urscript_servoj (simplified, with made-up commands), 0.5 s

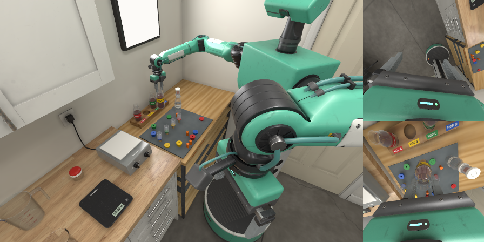R joints 58 81 -67 99 -96 83 -106, 502 -553 293, -1 1 -100, -84 -54 0, 38. L joints -24 127 29 95 123 -87 21, 542 449 589, 0 0 -100, 0 -100 0, 110. Torso joints 888. Base. Camera 689 583 932, -23 -74 -64, -95 30 -1
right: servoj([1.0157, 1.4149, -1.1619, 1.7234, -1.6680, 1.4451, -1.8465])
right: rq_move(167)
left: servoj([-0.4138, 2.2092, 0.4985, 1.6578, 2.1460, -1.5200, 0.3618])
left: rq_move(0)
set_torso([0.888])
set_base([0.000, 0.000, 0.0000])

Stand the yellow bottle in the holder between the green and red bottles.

right: servoj([1.1232, 1.2016, -1.2362, 1.2566, -1.6933, 1.4384, -2.1072])
right: rq_move(252)
left: servoj([-0.4102, 2.2081, 0.4983, 1.6582, 2.1466, -1.5231, 0.3617])
set_torso([0.887])
set_base([0.000, 0.000, -0.0002])
